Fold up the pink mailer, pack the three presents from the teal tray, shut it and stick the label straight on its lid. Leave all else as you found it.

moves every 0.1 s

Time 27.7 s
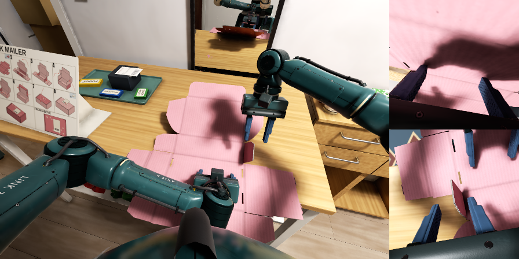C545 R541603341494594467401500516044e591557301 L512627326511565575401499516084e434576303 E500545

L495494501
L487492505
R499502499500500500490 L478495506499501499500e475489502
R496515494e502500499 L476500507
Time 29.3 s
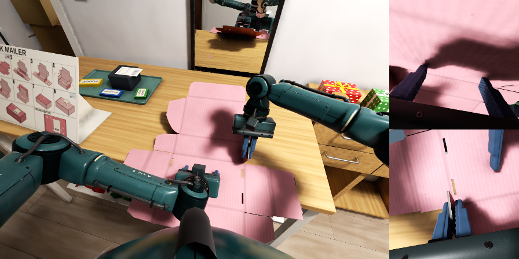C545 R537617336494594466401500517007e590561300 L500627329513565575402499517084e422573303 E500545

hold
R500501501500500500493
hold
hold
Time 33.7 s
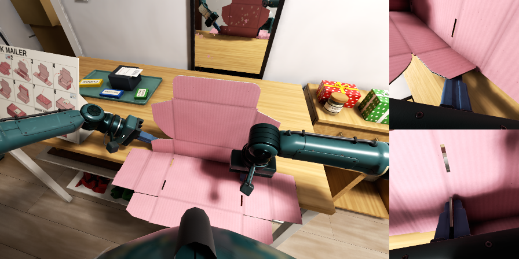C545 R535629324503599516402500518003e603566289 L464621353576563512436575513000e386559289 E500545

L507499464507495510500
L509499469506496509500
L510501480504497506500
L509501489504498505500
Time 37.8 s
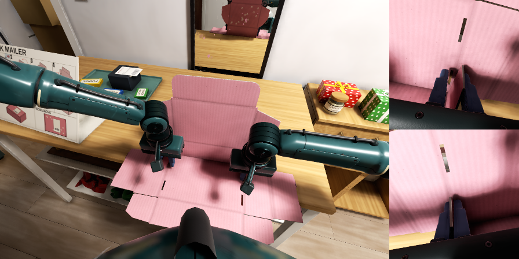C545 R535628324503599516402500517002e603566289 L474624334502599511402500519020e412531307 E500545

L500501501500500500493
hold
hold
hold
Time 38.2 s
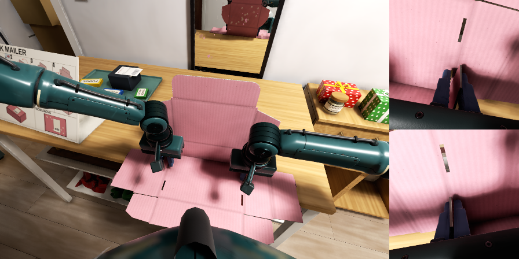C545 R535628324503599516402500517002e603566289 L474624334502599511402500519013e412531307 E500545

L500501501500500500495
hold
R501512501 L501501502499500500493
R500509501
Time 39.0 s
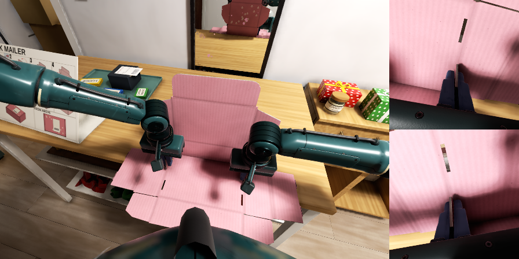C545 R535628324503599515402500517002e603566289 L474623334502599511402500520002e412531307 E500545

R513498503 L514501506
R517499503500502501500 L518501506500502500500
R518500504500502501500 L520501507500502500500
R518500504500502500500 L520502507501502499500
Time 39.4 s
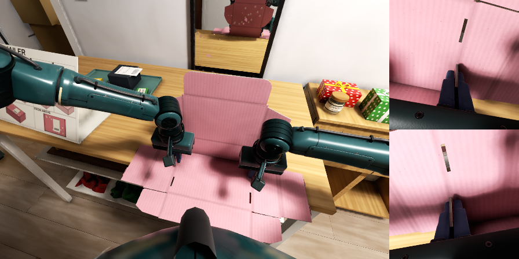C545 R542627325504599515402501520002e607564285 L482623338502599511402500522002e418533309 E500545

R517500503500502500500 L519502507501502499500
R515500502500502501500 L516501506500502500500
R513501502500502501500 L514501505500502500500
R507504502 L508501503
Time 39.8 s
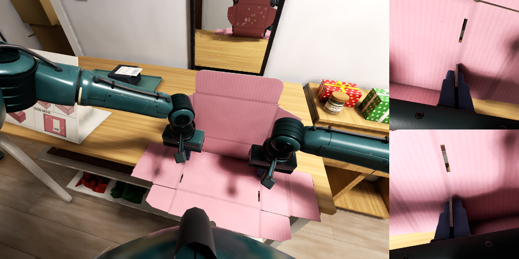C545 R549628326504599515403500523002e611563282 L488624340502599510403500525002e424535310 E500545

R502507501
R500509500e500500500
R500512500
R500513499
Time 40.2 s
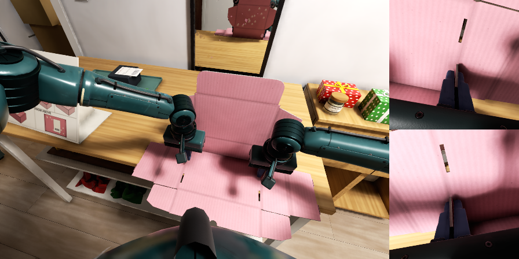C545 R549628327504599516403500523002e611562282 L489624340502599511403499525002e425535311 E500545

hold
hold
hold
R500512500500500500508
hold
R500511500
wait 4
L501502501501500499500
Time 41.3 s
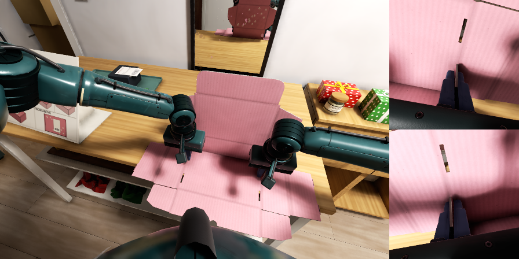C545 R549628327504599516403500523003e611562282 L489624340502599511403499525002e425535311 E500545

L501504500502500499500
L501505500503501498500e500498500
L500506500504501498500
hold
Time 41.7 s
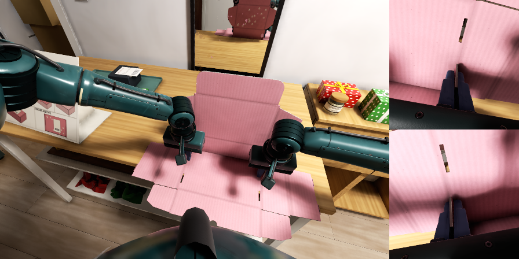C545 R549628327504599516403500523003e611562282 L489624341503599514403500525003e425534311 E500545

hold
L500507499
L500508499
L500509499
hold
L500510499
hold
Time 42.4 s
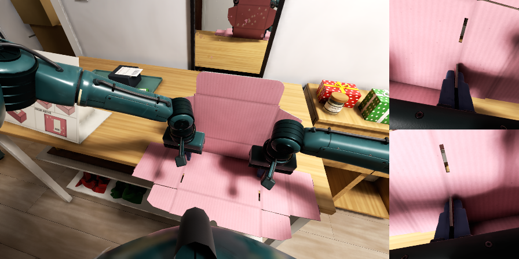C545 R549628327504599517403500523003e611562282 L489624341503599516403500525002e425534311 E500545

hold
R500511500498500501509
hold
hold
R500510500
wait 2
L500510499
L500511499
L500512499
hold
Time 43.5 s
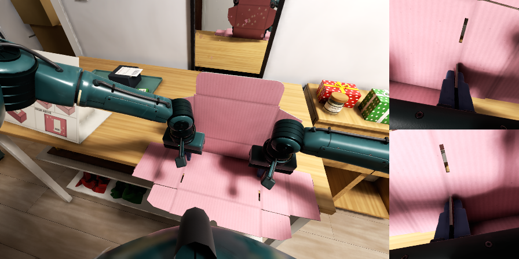C545 R549628327504599516403500523003e611562282 L489624341504599517403499525002e425534311 E500545

hold
R500507499499500501490 L500509499
R500504499499500500510 L500507499
R500503499499500500505
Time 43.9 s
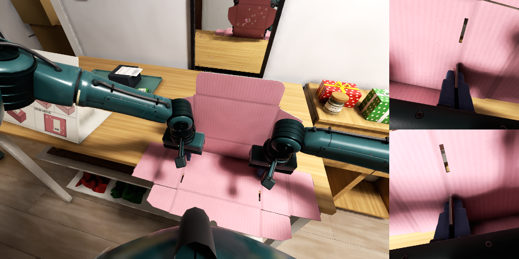C545 R549628327504599516403501523008e611562282 L489624340504598517403499525002e425534311 E500545

R500504500499500501509
hold
L500506499
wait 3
R502503499 L500507499
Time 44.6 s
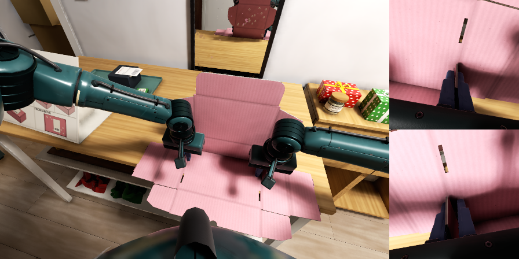C545 R548628327503599516403499523012e611562282 L489624340504598517403499525002e425534311 E500545

R502502499500500499497
hold
hold
R499502500499500500500
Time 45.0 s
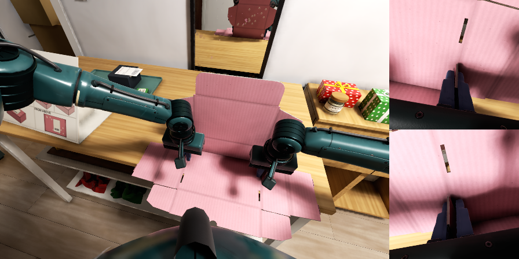C545 R549628327504599516403500523008e611562281 L489624340504598517403499525002e424534311 E500545

hold
hold
hold
R499502500500500500503
R499502500500500500492
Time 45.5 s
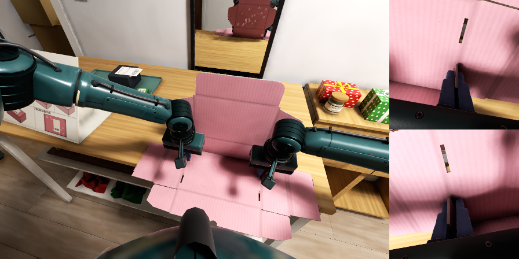C545 R549628327504599516403500523011e611562282 L489624340504598517403499525002e424534311 E500545

hold
hold
hold
R499505501
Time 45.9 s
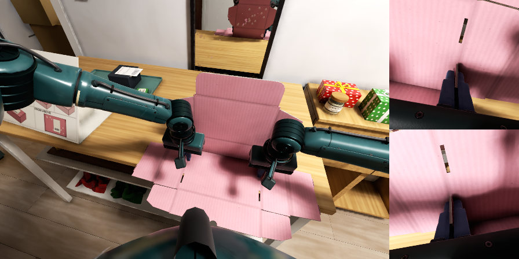C545 R549628327504599516403500523002e611562282 L489625340504598517403499525002e424534311 E500545

R499511501
R499513501 L500506499498500500514
R499514501 L500505500
L499497500497500500524
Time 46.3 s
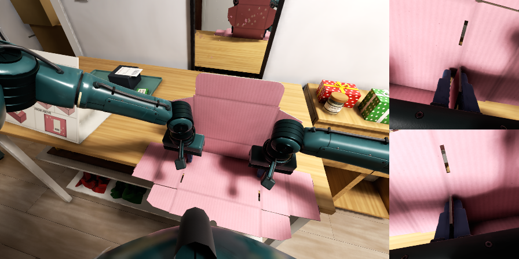C545 R549628327504599516403500523002e611563282 L489625340504599516403500525017e425534311 E500545

L498483500
L497469498499500500508
L497456496e488471493
L497461496500500500500
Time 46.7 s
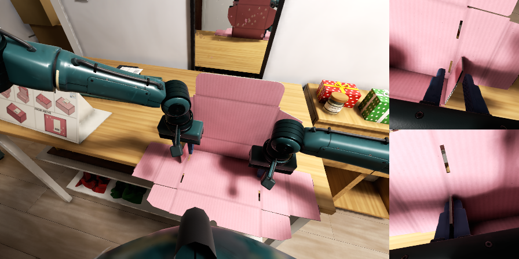C545 R549628327504599516403500523002e611563282 L487609338504599516403500525030e421526309 E500545

L499482498
hold
L501502502
hold
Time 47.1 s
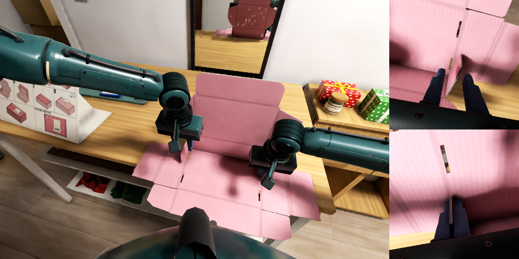C545 R549628327504599516403501523002e611563282 L487607338504599515403500525030e419523308 E500545

hold
L505503486498490489489
L511504471496479478479
L512504466496475474500
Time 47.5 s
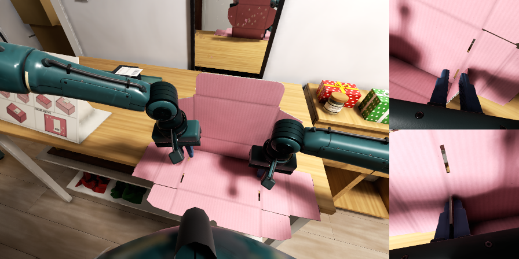C545 R549628327504599516403501523002e611563282 L490608329522596515402521504013e413526307 E500545

L513504465496475474482
L513507463496477475500
L513510461495479478500
L515515457496482481500
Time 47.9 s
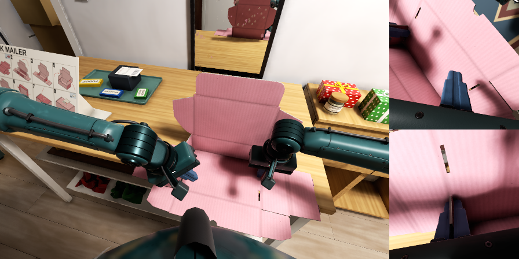C545 R549628327504599516403500523002e611563282 L496611312548585523420553472000e400537302 E500545

L516518455497485483500e492557491
L516519454498486485500e498563488
L516520455498486486500e503569482
L517523460498487487500e509566478
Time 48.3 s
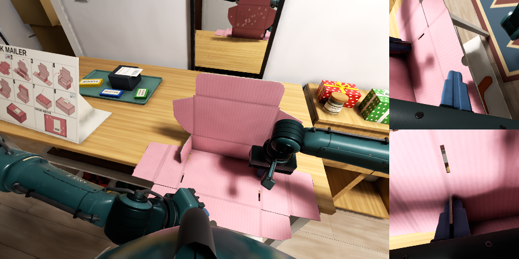C545 R549628327504599516403500523002e611563282 L503620291560574532441567455000e399565297 E500545

L518528465498490489500e512561474
L519536476499495494500e512557468
L520543490500498498500e511551464
L521538510e511536471
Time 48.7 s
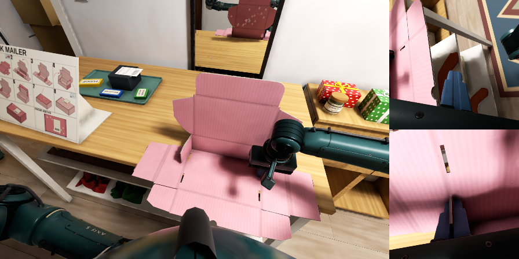C545 R549628327504599516403500523002e611563282 L512636283563569536450571450000e404590283 E500545

L521526523e512525480
L513495520e506513489
L505466511
L503456513
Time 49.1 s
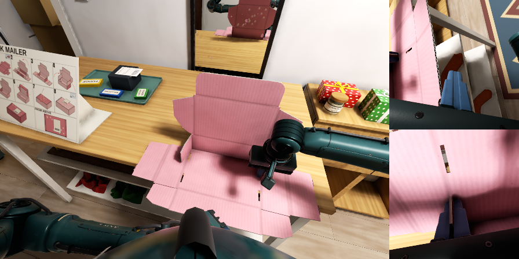C545 R549628327504599516403500523002e611563282 L516631289562570535450571450000e407596279 E500545

L506458521
L508463529
L510470534e508479526
L509480539e506478523
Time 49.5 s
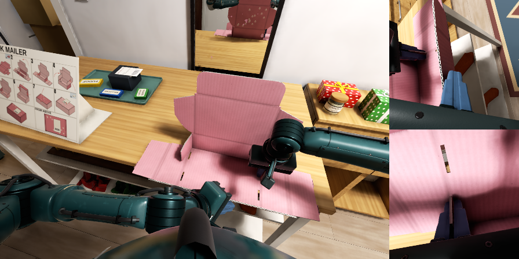C545 R549628327504599516403500524002e611563282 L519617300562570535449570450000e410589288 E500545

L508488542e504481518
L506498538e502488511
L501504529e498493505
L485500509e483494496
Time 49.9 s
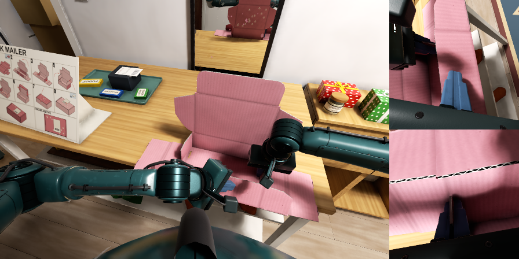C545 R548628327504599516403500525002e611563282 L520617311563569534450571450000e411583293 E500545

L466493492e466492487
R501514498 L454494488e454488479
L450500492e450483474
L447505498e449478470
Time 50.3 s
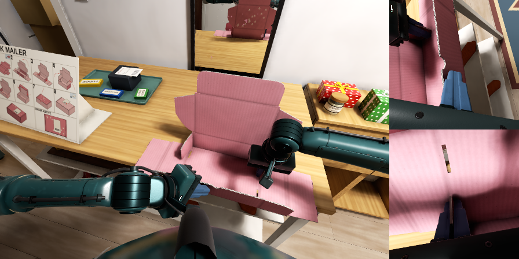C545 R548628327504599516403500525003e611563282 L500615306563569535450571451000e394579284 E500545

L448505501e452474467
L449506503501501501500e456469465
L452507504502503502500e463467467
L463509504506511505500
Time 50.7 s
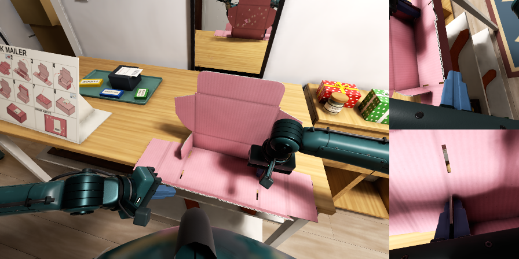C545 R548629327504599516403500525003e611563282 L479618307563569535446571455000e375566270 E500545

L475512503510519510500
L484513503514525513500
L487514503516529515500
L488514503517531516500
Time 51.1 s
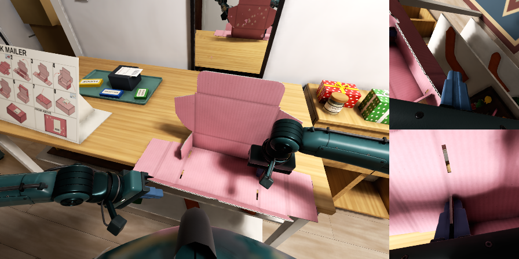C545 R548628327504599516403500525003e611563282 L471623308561575526423564496000e372557269 E500545

L490513502516529515500
L494508502510518509500
L498503501
L500501501500501501500
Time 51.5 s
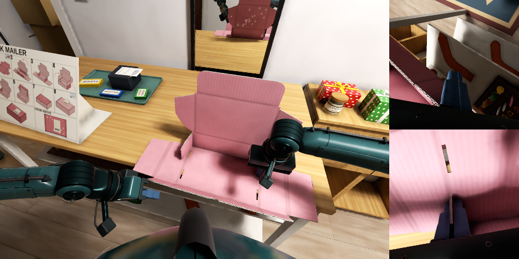C545 R548628327504599516403500525003e611563282 L469626308558579522418554521000e372554272 E500545

hold
L500500504499501501500
L499496517496504503500
L499490531493508506500
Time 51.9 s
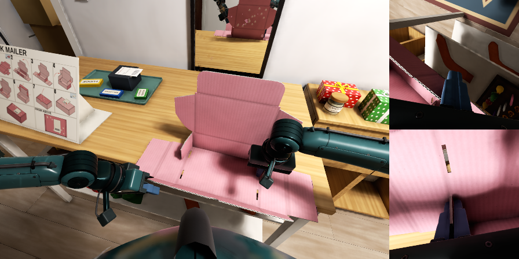C545 R548628327504599516403500525003e611563282 L468625313556582516418552523000e374552275 E500545

L507484534491509507500e524480537
L517481530489509508500
L528483520488508509500
L537486511487508509500
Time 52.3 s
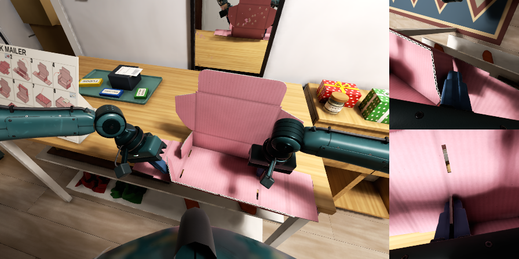C545 R548628327503599516403499525003e611563282 L477616323546589495415545526000e386545291 E500545

L540493497488507509500
L538500486489506508500e543497528
L531507478493504505500e532501518
L521510475497501501500e516502508
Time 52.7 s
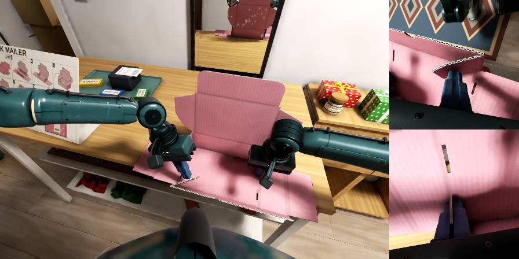C545 R548629327504599516403500525003e611563282 L492617316536591479413540527000e404545304 E500545

L503495484501497498500e491494496
L486474498504493496510
L474465502499486495500
L467468501491478495523
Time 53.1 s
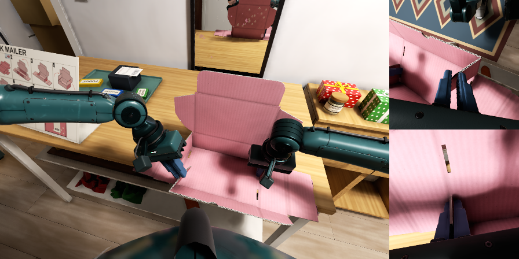C545 R548628327504599516403500524003e611563282 L485606314544589486412546512014e395540299 E500545

L460482507484471497500
L455497515479468499527
L450509521475465500500e474505473
L448515523474463501530e480504477
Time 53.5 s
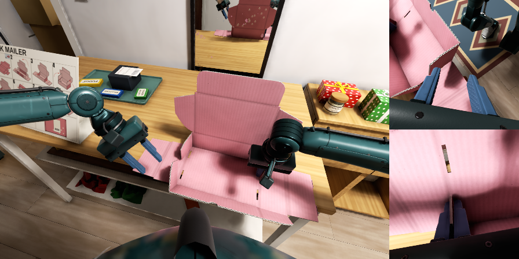C545 R548628327504599516403500524003e611563282 L464605320554583483421541454049e380540285 E500545

L448520518474464502500
L449524510474465503532
L450527504473465503500
L454527501473466503500
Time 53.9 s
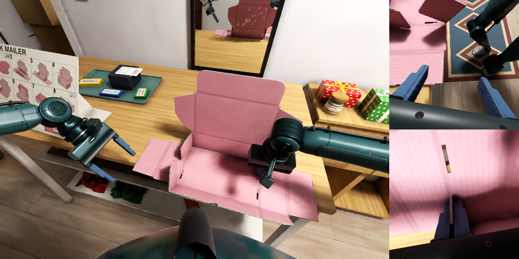C545 R548628327504599516403500524003e611563282 L442615323561577482459510409085e373544276 E500545

L470518500482478503500
L490506500
hold
hold
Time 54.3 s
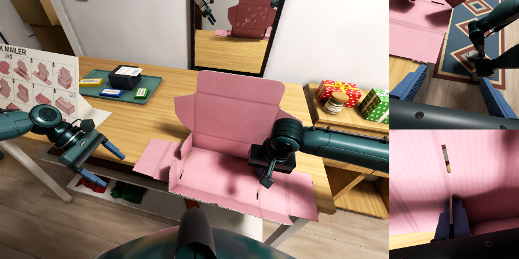C545 R548628327504599516403500524003e611563282 L436618323561577481471500404085e372545273 E500545

L501501501500500500500
hold
L501511501
L501532500e506510508
L506540498e508511511
